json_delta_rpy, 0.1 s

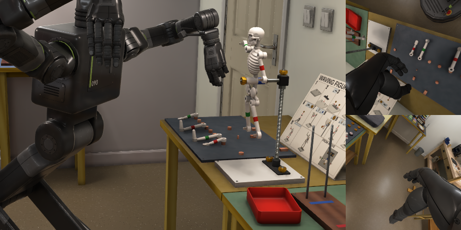R 406 -457 428, 0 0 -100, 50 -86 0, 96, tips 15 -12 123, 21 106 124, 4 106 125, -13 107 122, -28 104 102. L 339 406 235, 14 63 -76, -27 77 58, 28, tips 15 -25 124, 23 -68 125, 6 -69 125, -10 -40 66, -21 -39 60. Base. Camera 1025 -1500 617, -40 88 -25, 91 42 3

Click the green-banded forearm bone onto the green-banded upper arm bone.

{"left": {"position": {"x": -12.7, "y": 18.9, "z": -11.6}, "rotation": {"roll": -3.0, "pitch": -0.1, "yaw": 3.0}, "grip": 0.29}}
